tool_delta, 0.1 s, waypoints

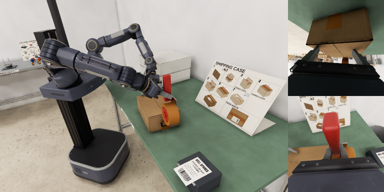R 82 380 688, 79 58 21, 27 -1 -96, 22. L 3 501 951, -5 70 -71, 100 0 -7, 110. Base. Camera 621, -4 48 88, 100 9 0

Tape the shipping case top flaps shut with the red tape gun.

R501494499500500500479 L506499504500501500500 B499501499
